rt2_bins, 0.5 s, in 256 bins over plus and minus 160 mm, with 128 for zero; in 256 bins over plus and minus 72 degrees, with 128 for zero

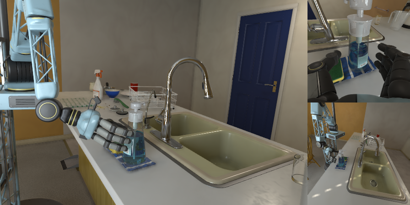R 500 -500 1029, 93 -9 -34, -10 -99 -1, 104, tips 0 -65 176, 30 63 178, 0 63 178, -30 63 178. Camera 341 -1307 1332, 32 93 -21, 95 -31 5

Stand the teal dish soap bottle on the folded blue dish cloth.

0 81 132 155 128 128 128 79 128 128 128 128 128 128 128 128 128 128 128 128
